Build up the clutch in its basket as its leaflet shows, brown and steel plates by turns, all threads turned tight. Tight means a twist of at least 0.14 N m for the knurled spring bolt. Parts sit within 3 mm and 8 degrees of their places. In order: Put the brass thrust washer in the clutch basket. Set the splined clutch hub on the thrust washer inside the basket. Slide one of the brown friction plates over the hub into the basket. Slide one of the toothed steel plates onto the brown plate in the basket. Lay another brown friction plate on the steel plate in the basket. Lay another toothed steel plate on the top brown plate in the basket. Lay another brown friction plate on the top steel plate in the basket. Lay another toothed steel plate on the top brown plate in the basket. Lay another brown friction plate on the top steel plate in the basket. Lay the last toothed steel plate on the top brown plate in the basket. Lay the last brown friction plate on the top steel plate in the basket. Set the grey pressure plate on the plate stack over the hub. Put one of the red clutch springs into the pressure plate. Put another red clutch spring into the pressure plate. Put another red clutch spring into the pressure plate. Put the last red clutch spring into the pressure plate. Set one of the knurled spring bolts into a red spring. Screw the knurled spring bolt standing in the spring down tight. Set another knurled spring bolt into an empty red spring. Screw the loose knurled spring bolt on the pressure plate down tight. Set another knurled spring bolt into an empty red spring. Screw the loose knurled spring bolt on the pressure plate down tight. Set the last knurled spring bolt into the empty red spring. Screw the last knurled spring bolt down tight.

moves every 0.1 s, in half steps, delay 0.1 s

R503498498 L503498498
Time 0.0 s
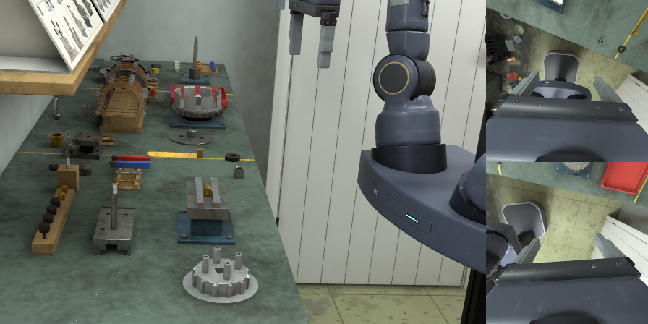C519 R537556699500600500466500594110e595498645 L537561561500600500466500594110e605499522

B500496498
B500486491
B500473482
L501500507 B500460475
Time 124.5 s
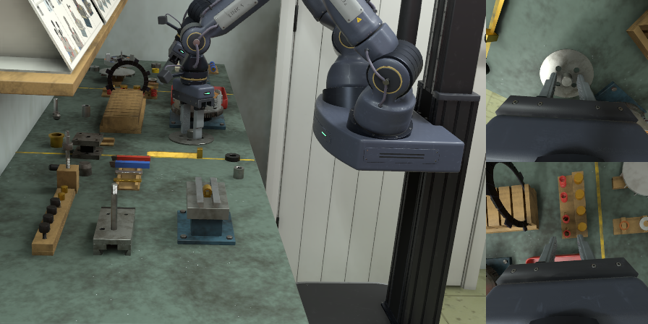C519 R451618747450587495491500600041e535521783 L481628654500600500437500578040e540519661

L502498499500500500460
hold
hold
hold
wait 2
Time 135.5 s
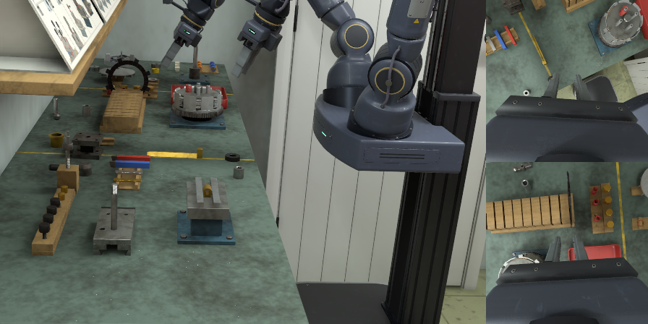C519 R456600723450586496492500600024e537515773 L507584634462591518542499591030e601500623

R456538576
R459552571500500500500
R468558559
R477552544
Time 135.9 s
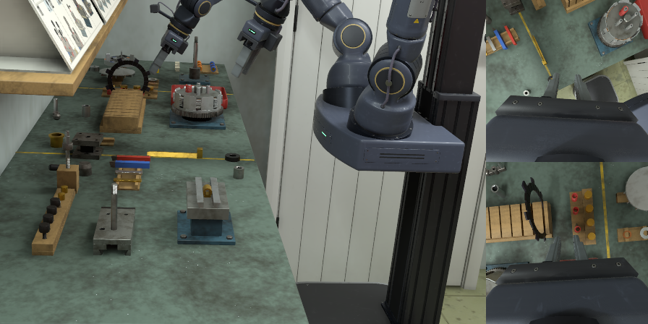C519 R445611741450587496492500600024e533521780 L507584634462591518542500591030e601500623

R486534527
R496516514
hold
hold
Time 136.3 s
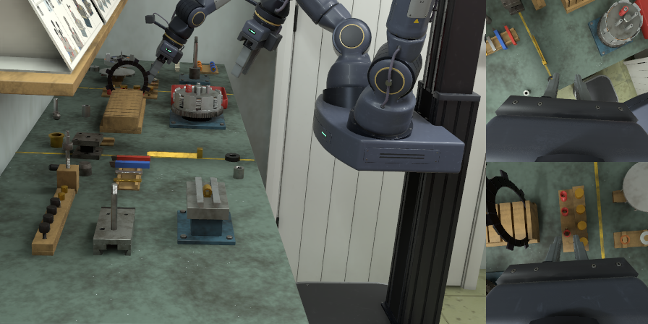C519 R442618747450587496492500600024e530526782 L507584634462591518542500591030e601500623

R502498499
hold
hold
R502498499
hold
R502498499
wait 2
R494510499500498500500
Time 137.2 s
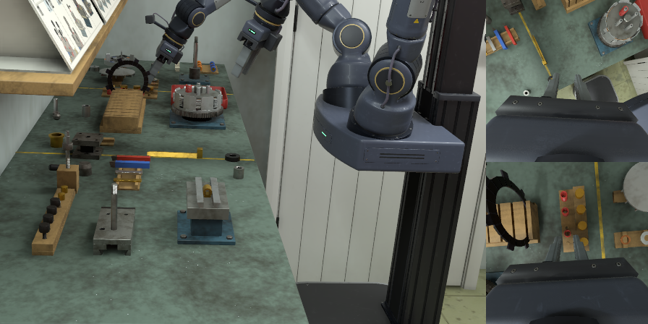C519 R442618746450587496492500600024e530526782 L507584634462591518542500591030e601500623

R489520499
R484526500498498501500e478528505
R486526498
R487526500
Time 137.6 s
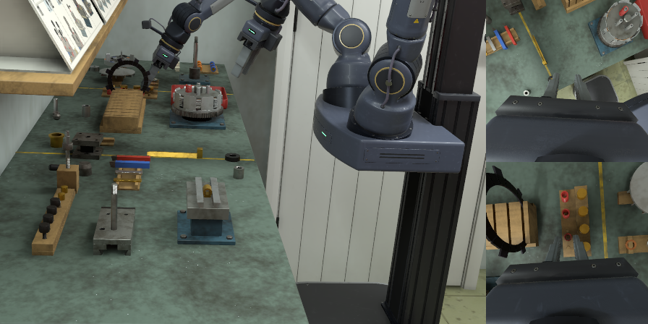C519 R439622746450586495490500600024e527529782 L507584634462591518542500591030e601500623

R489520499
R494512499
R500502500500500500500
hold
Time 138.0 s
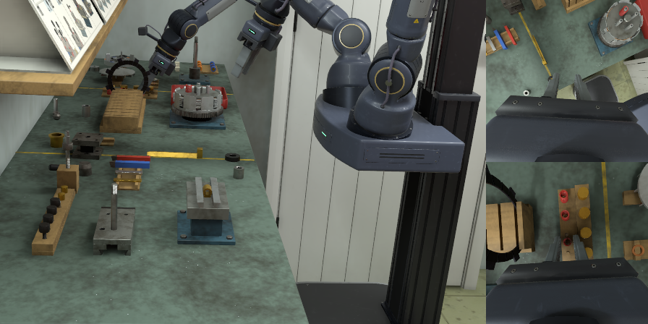C519 R437626746450586495490500600024e524533782 L507584634462591518542500591030e601500623

hold
R502498499500500500476
hold
hold
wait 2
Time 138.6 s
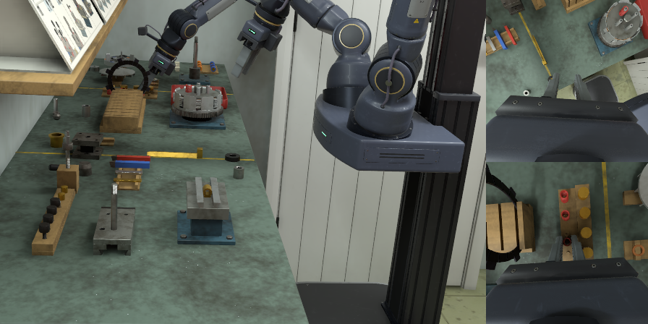C519 R437626746450587495490500600017e524533781 L507584634462591518542500591030e601500623

hold
R501496502
R503478500
R509458498
R530444486
R554440472
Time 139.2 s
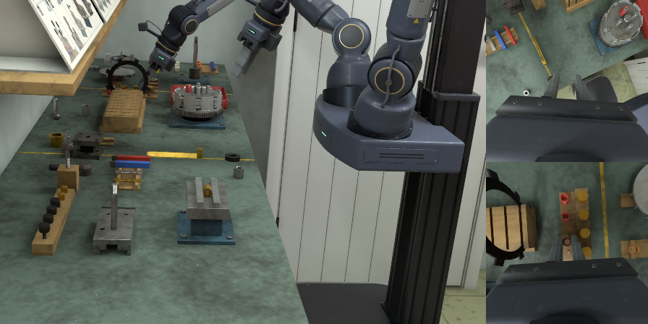C519 R437622746450586495490500600016e526531782 L507584634462591518542500591030e601500623

R570438462500502500500
R574440458
R572446450
R569450439e537464483
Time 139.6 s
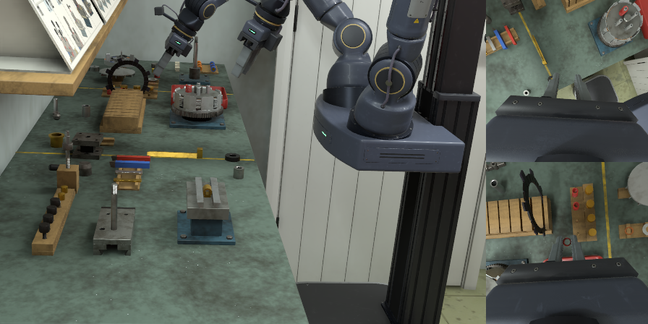C519 R451609739450586495491500600016e536519780 L507584634462591518542499591030e601500623

R563458432e527472479
R560462424500502500500e519476472
R559468420
R556472417
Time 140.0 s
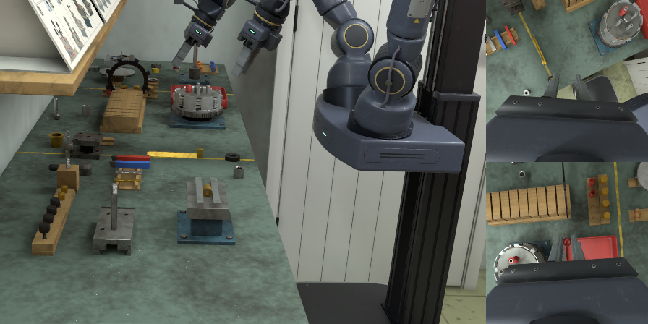C519 R465600724450586496492500600016e543511775 L507584634462591518542500591030e601500623

R556482417500502500500
R558492418
R560510421
R559524433
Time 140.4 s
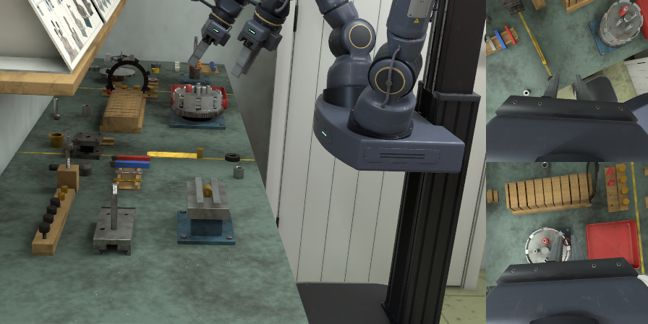C519 R477596706449586497493500600016e544508766 L507584634462591518542500591030e601500623

R548528448499500498500
R532520467
R517512486
hold
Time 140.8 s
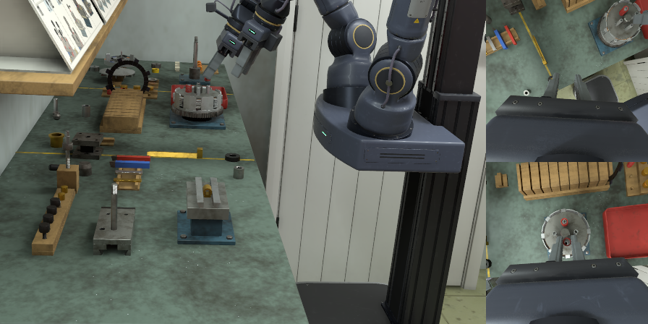C519 R487601694450587496493500600016e542509758 L507584634462591518542499591030e601500623

R501500502500500500500
R501498502
R501500502
R501508502
R498516501501500502500e486510496
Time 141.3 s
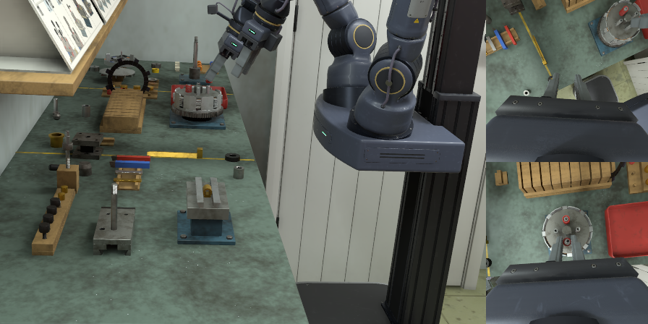C519 R487602693450587496494500600016e541509757 L507584634462591518542499591030e601500623

R498520501
R501522502
R503520500
R501516502
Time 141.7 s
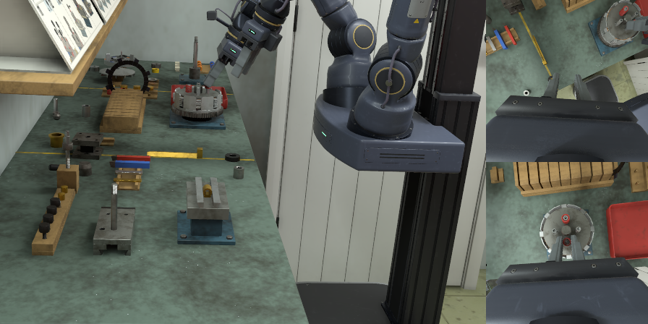C519 R487606694450586497494500600016e539511756 L507584634462591518542499591030e601500623

R501508502
hold
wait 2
R503498500500500500510
R501498502500500500508
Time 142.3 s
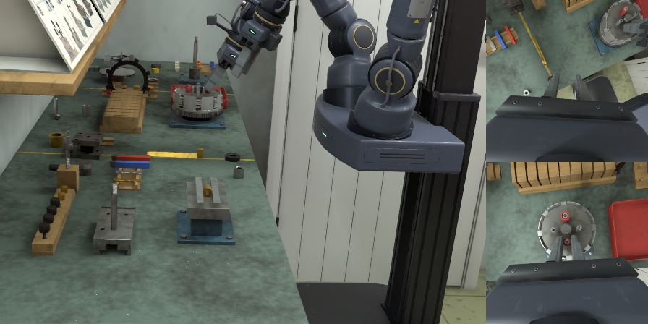C519 R487608694450586497494500600016e538511755 L507584634462591518542499591030e601500623

R501498502
hold
hold
hold
R501488502
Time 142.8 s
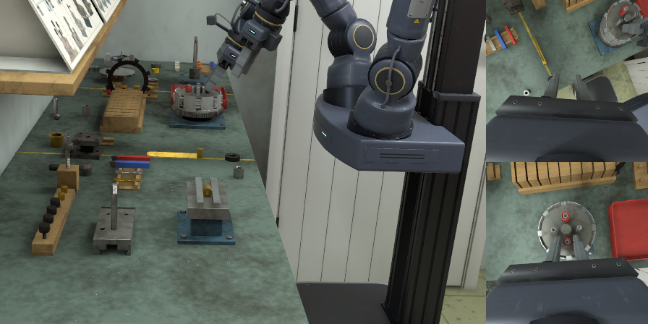C519 R487608694450586497494500600024e538511755 L507584634462591518542499591030e601500623

R500470503
R484458518
R455462543
R438474563
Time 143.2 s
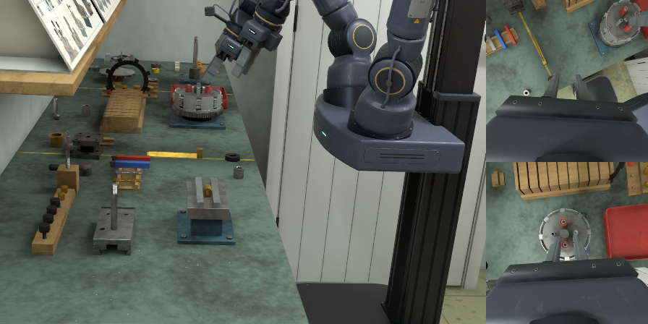C519 R484602696450586497493500600024e540510758 L507584634462591518542499591030e601500623

R431484573
R433492579500498500500
R437500581
R438506583
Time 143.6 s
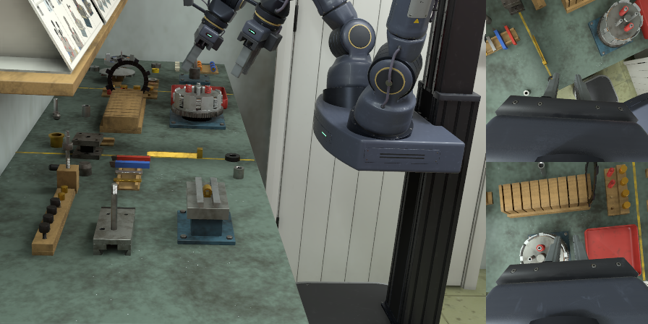C519 R469599712450587497493500600024e541511767 L507584634462591518542499591030e601500623

R437510584e487522541
R434514578
R432522572500498500500
R428530567
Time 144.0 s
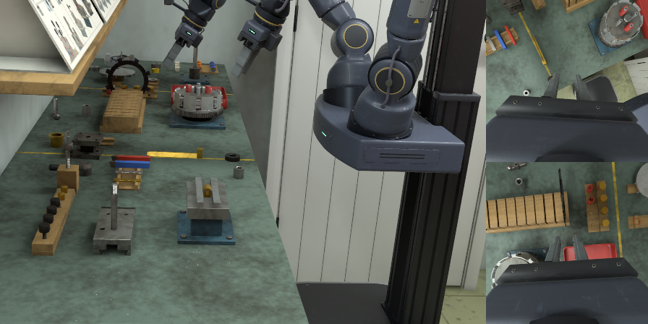C519 R454602729450587496492500600024e538515775 L507584634462591518542499591030e601500623

R428538557
R425544550
R423550541
R437544530
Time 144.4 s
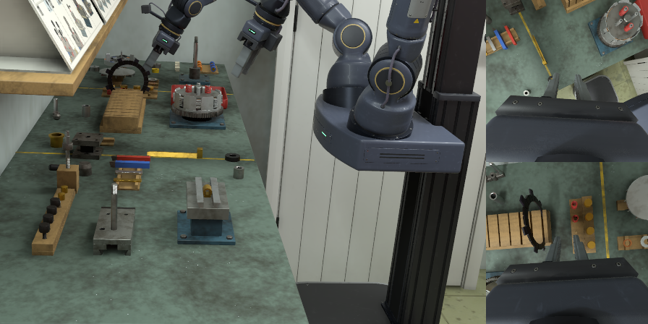C519 R438611741451587496491500600024e529525779 L507584634462591518542500591030e601500623

R453532522
R473516514
R489506506
hold
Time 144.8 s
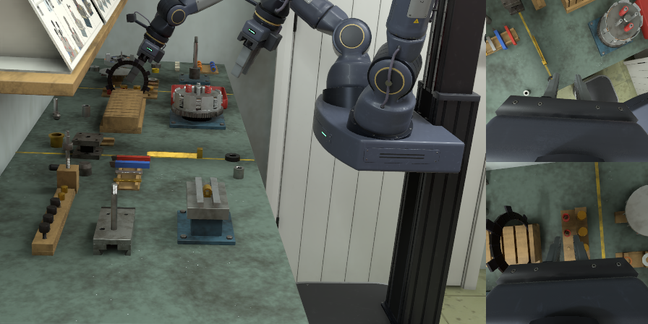C519 R429618745450587496492500600024e522534780 L507584634462591518542500591030e601500623

hold
hold
R496508498
R488520497498498501500
R485526497
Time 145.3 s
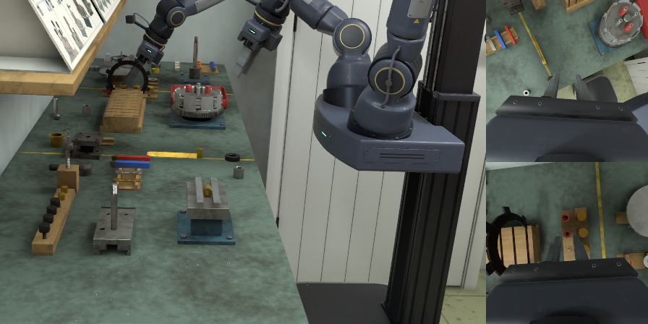C519 R428618745450587496492500600024e521535779 L507584634462591518542500591030e601500623

R486526498e482530499
R487524500
R490522500
R494510499
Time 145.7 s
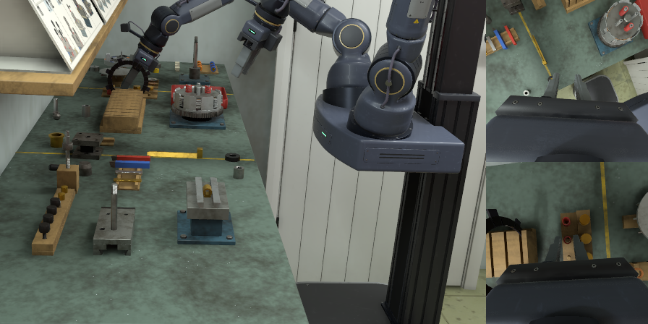C519 R425624745450586495491500600024e518541779 L507584634462591518542500591030e601500623

hold
R503498500
hold
R503498500500500500476
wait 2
